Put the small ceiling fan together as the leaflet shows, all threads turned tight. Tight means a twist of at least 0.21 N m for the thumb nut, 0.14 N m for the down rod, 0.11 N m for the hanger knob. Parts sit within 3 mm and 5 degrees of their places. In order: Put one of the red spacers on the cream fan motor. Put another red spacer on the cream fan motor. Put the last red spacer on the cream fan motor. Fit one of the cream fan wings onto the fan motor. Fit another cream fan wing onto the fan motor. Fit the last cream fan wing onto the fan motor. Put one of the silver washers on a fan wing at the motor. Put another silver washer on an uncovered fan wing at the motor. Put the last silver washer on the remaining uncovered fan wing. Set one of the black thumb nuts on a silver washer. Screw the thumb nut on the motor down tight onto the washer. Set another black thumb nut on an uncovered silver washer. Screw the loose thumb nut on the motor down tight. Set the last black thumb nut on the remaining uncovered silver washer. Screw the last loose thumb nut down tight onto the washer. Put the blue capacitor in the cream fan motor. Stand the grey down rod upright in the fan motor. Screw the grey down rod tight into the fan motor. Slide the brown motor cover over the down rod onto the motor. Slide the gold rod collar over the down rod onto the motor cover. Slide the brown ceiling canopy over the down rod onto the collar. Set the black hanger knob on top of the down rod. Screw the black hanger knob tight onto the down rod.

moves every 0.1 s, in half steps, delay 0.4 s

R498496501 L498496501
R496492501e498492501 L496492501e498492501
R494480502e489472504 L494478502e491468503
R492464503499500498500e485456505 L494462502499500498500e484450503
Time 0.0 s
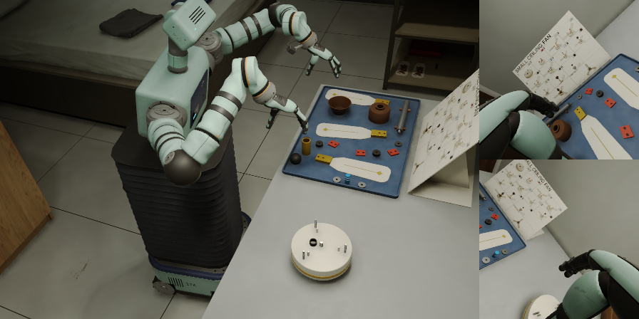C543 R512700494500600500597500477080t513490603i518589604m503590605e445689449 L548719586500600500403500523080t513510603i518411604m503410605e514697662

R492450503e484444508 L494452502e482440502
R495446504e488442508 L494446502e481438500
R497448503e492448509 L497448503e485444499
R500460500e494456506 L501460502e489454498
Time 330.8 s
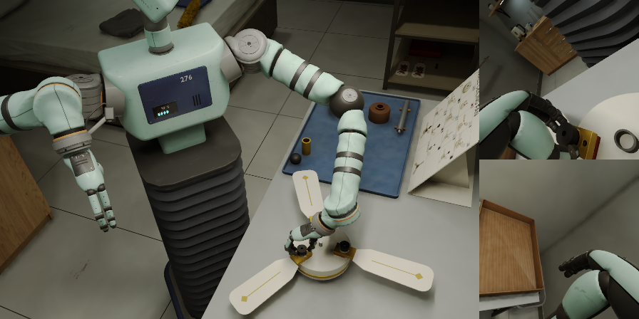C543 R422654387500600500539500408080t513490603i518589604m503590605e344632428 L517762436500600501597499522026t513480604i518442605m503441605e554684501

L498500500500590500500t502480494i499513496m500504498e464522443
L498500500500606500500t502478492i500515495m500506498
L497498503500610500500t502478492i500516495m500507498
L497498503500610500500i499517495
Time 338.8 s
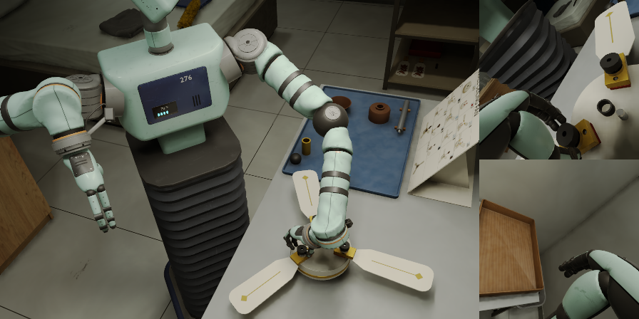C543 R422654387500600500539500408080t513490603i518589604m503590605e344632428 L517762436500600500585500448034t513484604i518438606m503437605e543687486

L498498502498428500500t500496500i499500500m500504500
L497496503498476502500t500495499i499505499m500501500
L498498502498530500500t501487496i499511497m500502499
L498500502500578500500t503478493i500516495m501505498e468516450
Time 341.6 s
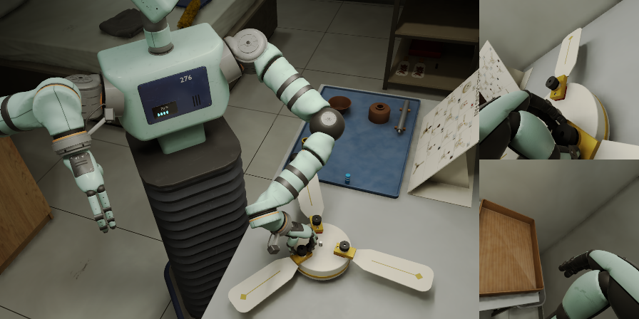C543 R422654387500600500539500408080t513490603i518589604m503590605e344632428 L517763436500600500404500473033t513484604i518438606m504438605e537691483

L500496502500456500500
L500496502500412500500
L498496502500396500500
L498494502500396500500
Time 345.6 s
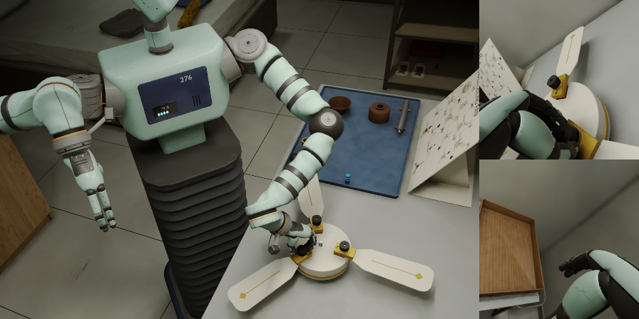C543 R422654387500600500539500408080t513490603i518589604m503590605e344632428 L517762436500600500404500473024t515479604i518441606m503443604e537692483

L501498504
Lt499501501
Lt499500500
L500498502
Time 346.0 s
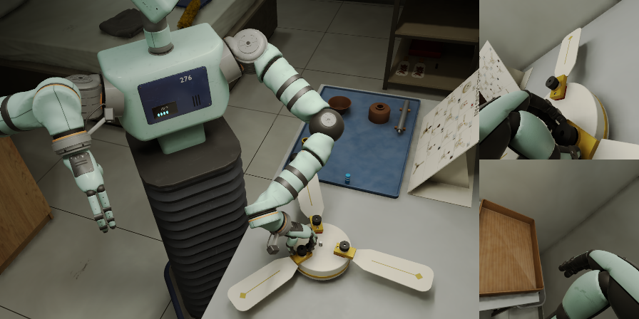C543 R422654387500600500539500408080t513490603i518589604m503590605e344632428 L516763436500600500404500473033t514484604i518438606m503438605e537692483

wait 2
L501498504500454500500
L501496504500408500500
L498494500500392500500
L498494500500390500500
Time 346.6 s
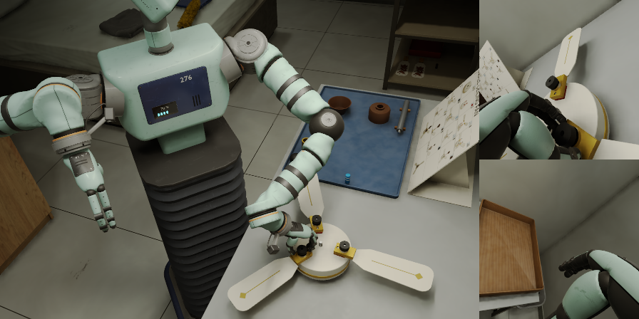C543 R422654387500600500539500408080t513490603i518589604m503590605e344632428 L517763436500600500404500474034t513484604i518437606m503437605e537692483

L500494502500392500500
L501496504500392500500
L501496504500392500500
L503496503500394500500
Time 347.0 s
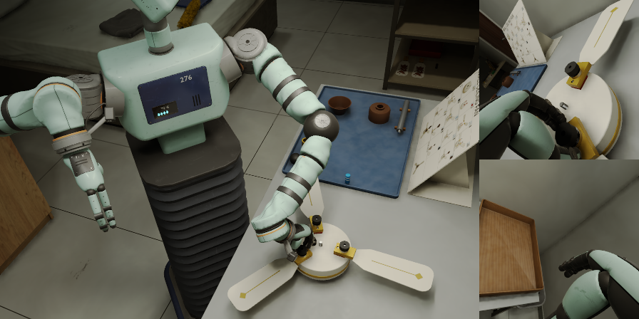C543 R422654387500600500539500408080t513490603i518589604m503590605e344632428 L516763437500600500440500420034t513484604i518437606m503437605e531688476

L503498503498394500500
L501498504498392500500t500498500i500503500m500503500e548500538
L501498504500392500500t500496500i500506500m500505500
L501498504500392500500m500505500
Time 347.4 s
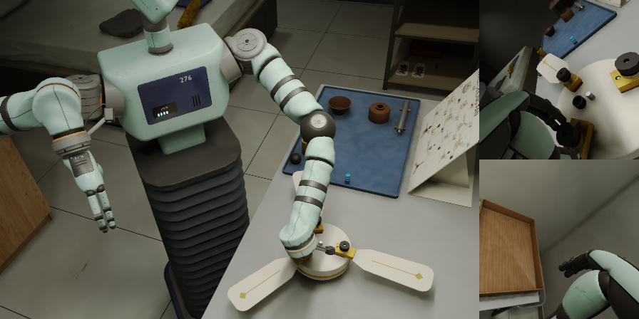C543 R422654387500600500539500408080t513490603i518589604m503590605e344632428 L516762436500600500519500402034t513484604i518437606m503437605e532688477

L501498504498392500500t500496500i500506500m500505500e562496572
L501496504498400500500t500496500m500504500
L501496504498442502500i500501500
L499498504498492502500t500499500
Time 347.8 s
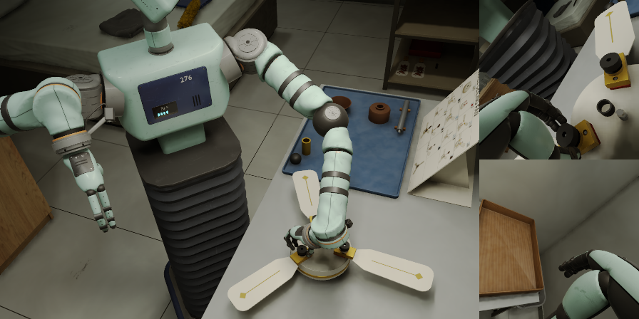C543 R422654387500600500539500408080t513490603i518589604m503590605e344632428 L517763436501600501585500448029t513482604i518441606m503440605e544688488

L497500503498546500500t501493499i499508498m500503499
L496500501498588500500t502485496i499514496m500506498
L498500500500606500500e437504422
L498500502500610498500t500485495
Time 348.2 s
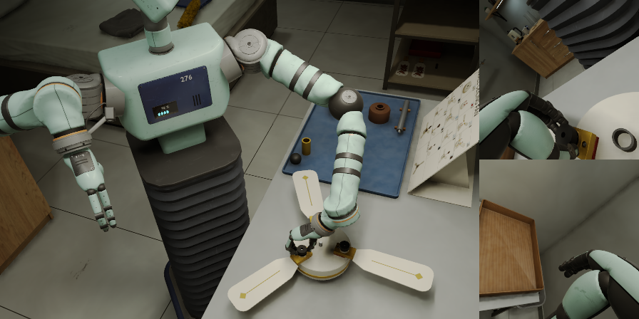C543 R422654388500600500539500408080t513490603i518589604m503590605e344632428 L517762437500600501600500502023t512479604i518443606m503444606e551687497

L498500502500610498500t499484495i500513496m501504498
L498500502500610498500t499485496m501504499
L498498502500610498500t499486496i499512496
L500498502500612498500e467496473
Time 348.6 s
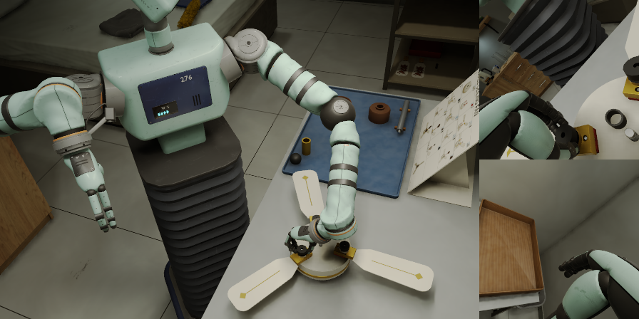C543 R422654387500600500539500408080t513490603i518589604m503590605e344632428 L517763437499600500581501442020t514478604i518445606m503447605e540688484

L500500502500612500500t498488497i499510497m500503499
L498500502500610500500t498489498m500502499
L498500500500610498500t498490498i500509498
L498500500500610498500t499493498i500507498
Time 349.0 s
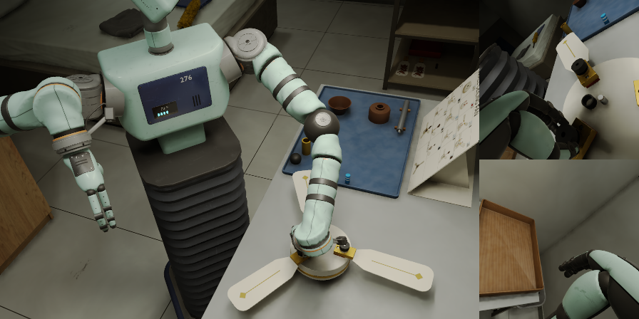C543 R422654387500600500539500408080t513490603i518589604m503590605e344632428 L517763437500600500513500401020t514478604i518445606m504447605e531688476

L498500502500610500500t500498500i500503500m500501500
L497500503500604500500t501501500i499500500m500501500
L497498503500564500500t501502500i499499500m500499500
L498498502498524500500t500502500i500499500m500498500
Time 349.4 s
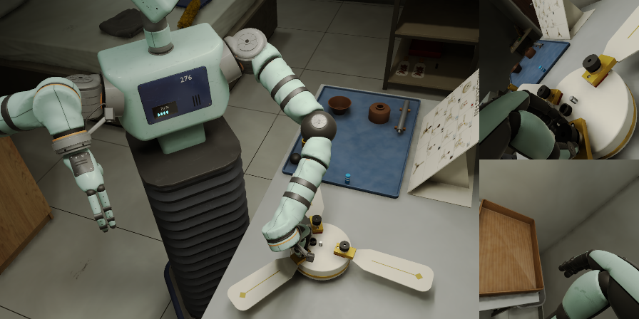C543 R422654387500600500539500408080t513490603i518589604m503590605e344632428 L517763436500600500435500424020t513478604i518444606m504446605e533689478

Lt500503500i500499500m500497500
Lt500506500i500494499m500492500
Lt499504500i500494499m500491500
L498498502m500494500
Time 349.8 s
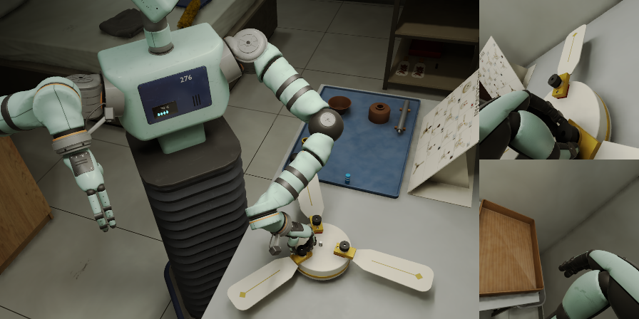C543 R422654387500600500539500408080t513490603i518589604m503590605e344632428 L517763437500600501404500472023t514480604i518442606m503445605e537692483

L498498502500496500500i500499500m500498500
L501498504500464500500
L501496504500422500500m500501500
L500494500500400500500
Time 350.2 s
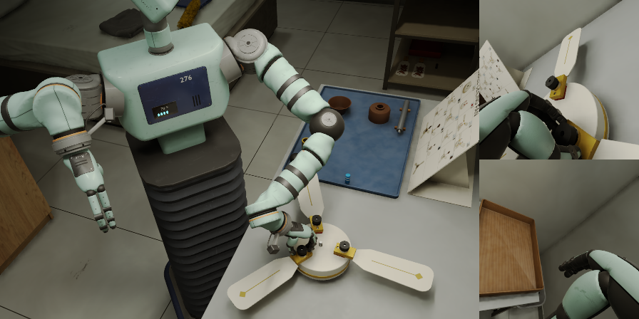C543 R422654387500600500539500408080t513490603i518589604m503590605e344632428 L517763436500600500404500474034t514484604i518437605m503437605e537692483

L500494500500396500500t499498500i500502500m500502500
L500496502500396500500t499495500i500505500m500505500
L501496504500396500500i500505500m500505500
L501496504500396500500t500496500i500506500m500505500
